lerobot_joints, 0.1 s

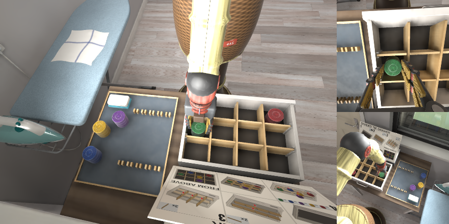R joints 26 31 45 85 0 19 -3, 499 -225 74, 0 0 -100, 39 92 0, 54. Torso joints 415. Camera 773 -332 728, -49 1 -87, 22 97 -11
{"j1.pos": 25.7, "j2.pos": 31.1, "j3.pos": 44.9, "j4.pos": 85.3, "j5.pos": 0.0, "j6.pos": 18.6, "j7.pos": -2.6, "grip.pos": 41, "t1.pos": 414.6}

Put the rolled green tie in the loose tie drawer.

{"j1.pos": 25.7, "j2.pos": 31.2, "j3.pos": 44.9, "j4.pos": 85.2, "j5.pos": 0.1, "j6.pos": 18.6, "j7.pos": -2.8, "grip.pos": 52, "t1.pos": 414.6}
